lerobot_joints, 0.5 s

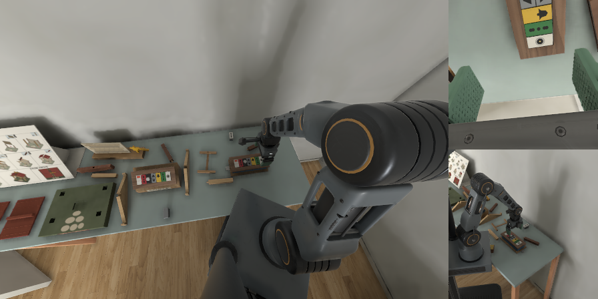R joints -28 15 130 0 36 -94, 357 162 178, -1 0 -100, 85 53 -1, 94. Torso joints 565. Base. Head 24 61. Camera 0 193 775, 45 20 -87, 40 -92 0
{"j1.pos": -28.5, "j2.pos": 15.4, "j3.pos": 129.6, "j4.pos": 0.4, "j5.pos": 35.6, "j6.pos": -93.9, "grip.pos": 100, "t1.pos": 564.6, "forward.pos": 0.0, "left.pos": 0.0, "turn_left.pos": 0.0, "pan.pos": 23.6, "tilt.pos": 60.6}

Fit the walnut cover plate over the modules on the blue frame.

{"j1.pos": -28.4, "j2.pos": 15.2, "j3.pos": 129.6, "j4.pos": 0.2, "j5.pos": 36.1, "j6.pos": -93.9, "grip.pos": 100, "t1.pos": 564.6, "forward.pos": 0.1, "left.pos": 0.0, "turn_left.pos": 0.0, "pan.pos": 23.5, "tilt.pos": 60.6}
